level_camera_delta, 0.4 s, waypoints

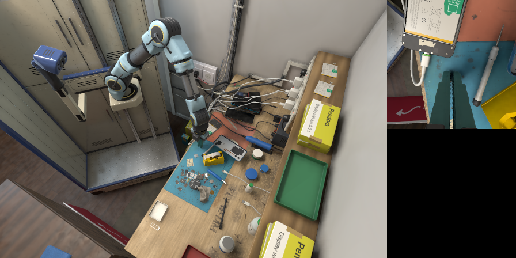R 8 955 568, 0 100 0, 79 0 -61, 3. Camera 970, -2 82 58, 100 3 0

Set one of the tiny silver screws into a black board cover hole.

R499498501501500499502
